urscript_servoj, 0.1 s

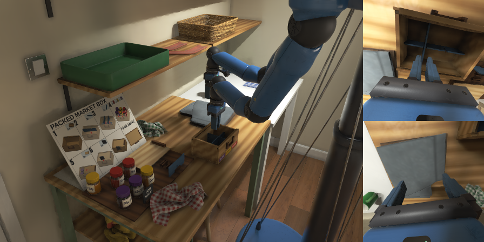R joints 16 22 82 0 -105 -16, 551 -347 177, 0 0 -100, 0 100 0, 94. L joints -43 22 72 0 -93 35, 435 -120 111, 0 -1 -100, 14 99 0, 16. Torso joints 792. Base. Camera 33 1052 815, 39 -78 -48, -89 -45 0
servoj([0.2724, 0.3927, 1.4363, 0.0001, -1.8296, -0.2724]) # right
rq_move(0) # right
servoj([-0.7554, 0.3777, 1.2541, 0.0023, -1.6268, 0.6184]) # left
rq_move(212) # left
set_torso([0.792])
set_base([0.000, 0.000, 0.0000])

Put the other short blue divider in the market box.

servoj([-0.7552, 0.3793, 1.2840, 0.0023, -1.6635, 0.6183]) # left
